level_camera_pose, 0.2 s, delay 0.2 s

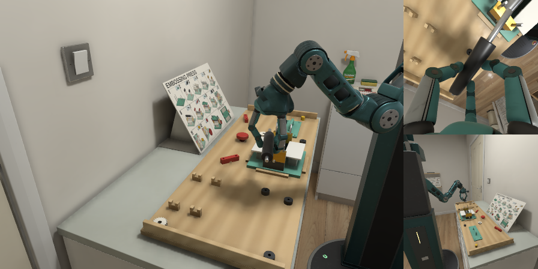R 184 350 704, 0 100 0, 97 0 -25, 41, tips 0 -24 155, 27 16 153, -27 16 154. Base. Camera 528, 0 42 91, 100 1 0
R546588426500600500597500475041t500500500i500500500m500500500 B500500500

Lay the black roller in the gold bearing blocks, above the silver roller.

R546587426500600500597500475026t500528486i487492495m512493496 B406500503
